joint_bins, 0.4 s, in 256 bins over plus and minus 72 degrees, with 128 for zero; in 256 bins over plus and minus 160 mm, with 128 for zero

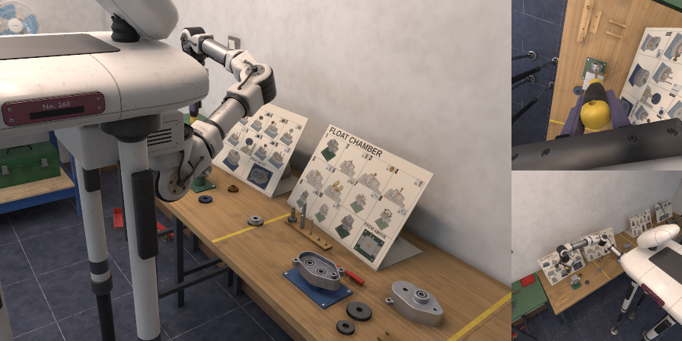R joints -9 114 -85 82 -67 99 -27, 567 435 288, 1 -2 -100, 86 51 0, 31. Torso joints 666. Base. Camera -163 -848 753, 56 71 -43, 80 -60 6

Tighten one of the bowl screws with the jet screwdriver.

128 130 125 128 131 126 156 51 128 128 128 128
